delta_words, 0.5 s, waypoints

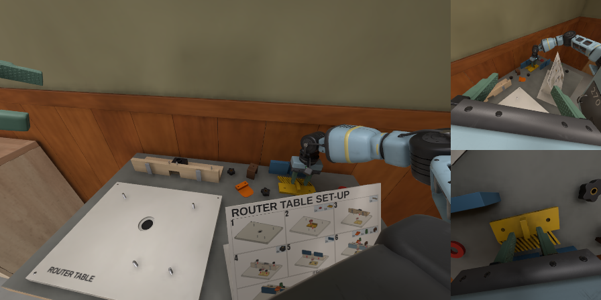R 326 537 521, -1 100 1, -99 -1 16, 43. L -261 66 217, 74 40 53, 49 21 -84, 110. Base. Camera 592, 0 57 82, 100 0 0

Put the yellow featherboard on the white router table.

R down 30 tipaway 0 close 37 L near 1 tipaway 0 B500500500
